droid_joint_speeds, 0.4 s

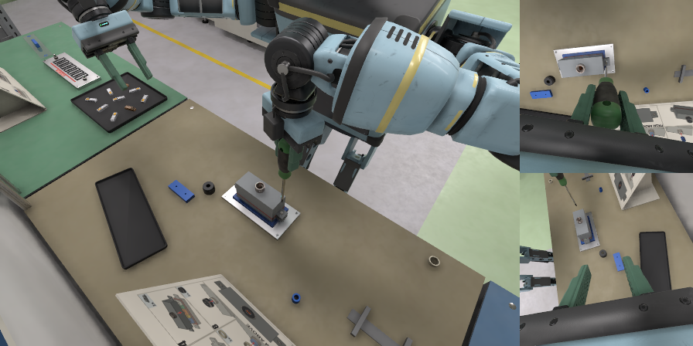R joints 107 59 -60 93 120 -88 -45, 503 -261 1166, 6 66 -75, 100 -9 1, 49. L joints 131 29 -91 107 108 -93 -121, 428 95 1104, 0 0 -100, 33 95 0, 33. Torso joints 449. Base. Camera 731 288 1504, -47 -41 -78, -65 76 -1

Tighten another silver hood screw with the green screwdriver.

[0.00, 0.00, 0.00, 0.00, 0.00, 0.00, 0.00, 0.56, 0.22, -0.15, -0.07, -0.19, 0.21, 0.01, 1.31, 1.00, 0.000, 0.000, 0.000, 0.000]
